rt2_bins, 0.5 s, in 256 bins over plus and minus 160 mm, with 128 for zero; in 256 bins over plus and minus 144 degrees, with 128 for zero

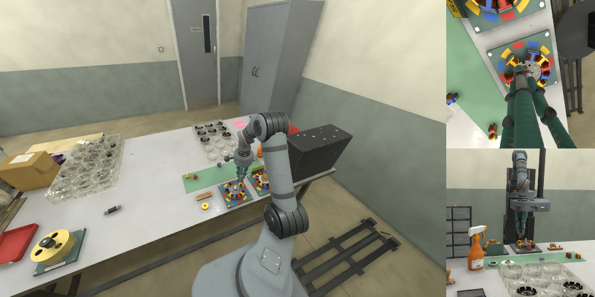R 512 -172 119, 0 0 -100, -91 -41 0, 22. Base. Camera 19 137 821, 71 -28 -64, -37 -93 0

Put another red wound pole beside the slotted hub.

0 121 121 105 128 128 132 255 128 128 128
